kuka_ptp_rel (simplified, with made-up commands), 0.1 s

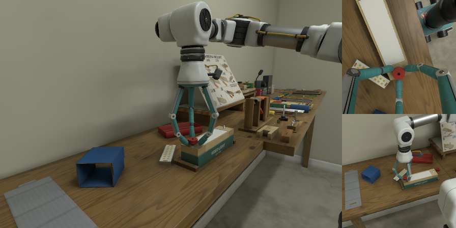R joints 110 6 -95 100 -76 84 141, 376 140 74, 0 0 -100, -65 76 0, 29, tips 0 -21 200, 18 11 199, -18 11 199. Torso joints 291. Camera 90 526 256, 67 -71 -22, -73 -68 -3

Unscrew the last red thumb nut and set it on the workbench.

PTP_REL {A1 0.11, A2 0.05, A3 0.00, A4 0.07, A5 0.03, A6 -0.02, A7 1.26}
GRIP(24.1)
SET_thumb({thumb_x 0.0, thumb_y -1.5, thumb_z 0.0})
SET_index({index_x -2.8, index_y -1.5, index_z 1.0})
SET_middle({middle_x 1.7, middle_y -1.0, middle_z 0.0})
